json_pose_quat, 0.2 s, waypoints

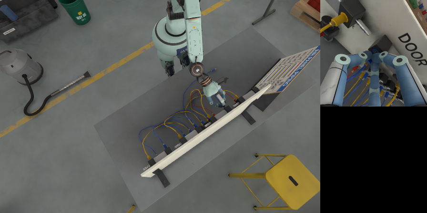R 656 -170 1101, 80 17 -57, 31 -94 16, 3, tips 0 -12 145, 4 2 142, -9 8 145. Base. Camera 835 -601 2083, -35 14 -93, 55 83 -8
{"arm": {"position": [0.656, -0.170, 1.101], "rotation": [0.003, -0.869, -0.179, -0.462], "gripper": 0.003, "thumb": [0.000, -0.012, 0.145], "index": [0.004, 0.002, 0.142], "middle": [-0.009, 0.008, 0.145]}, "base": [0.000, 0.000, 0.000]}

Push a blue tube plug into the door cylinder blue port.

{"arm": {"position": [0.656, -0.169, 1.100], "rotation": [0.001, -0.866, -0.179, -0.467], "gripper": 0.004, "thumb": [0.000, -0.014, 0.145], "index": [0.005, 0.003, 0.142], "middle": [-0.012, 0.008, 0.145]}}
